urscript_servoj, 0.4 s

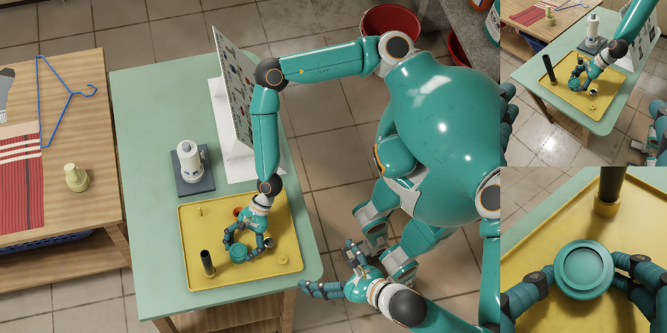R joints 96 40 -116 91 -152 28 4, 587 -57 31, 58 32 -75, 48 -88 0, 48, tips 0 -33 145, 12 33 146, -12 32 147. L joints 52 64 -3 107 -72 82 -115, 464 190 384, 26 -77 -59, -95 -30 -4, 126, tips 0 75 145, 12 -74 147, -12 -74 147. Torso joints 478. Base. Camera 775 521 1660, -18 -44 -88, -90 44 -3
servoj([1.6795, 0.6906, -2.0306, 1.5902, -2.6492, 0.4924, 0.0781]) # right
rq_move(157) # right
set_thumb([0.000, -0.033, 0.145]) # right
set_index([0.012, 0.033, 0.146]) # right
set_middle([-0.012, 0.032, 0.147]) # right
servoj([0.9124, 1.1115, -0.0599, 1.8737, -1.2607, 1.4256, -2.0047]) # left
rq_move(0) # left
set_thumb([0.000, 0.075, 0.145]) # left
set_index([0.012, -0.074, 0.147]) # left
set_middle([-0.012, -0.074, 0.147]) # left
set_torso([0.478])
set_base([0.000, 0.000, 0.0000])

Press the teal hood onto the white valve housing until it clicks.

servoj([1.7243, 0.7519, -2.0178, 1.6524, -2.5800, 0.5041, 0.0183]) # right
rq_move(188) # right
set_thumb([0.000, -0.018, 0.141]) # right
set_index([0.012, 0.020, 0.144]) # right
set_middle([-0.012, 0.019, 0.144]) # right
servoj([0.9130, 1.1121, -0.0596, 1.8748, -1.2606, 1.4254, -2.0036]) # left
set_base([0.000, 0.000, -0.0001])
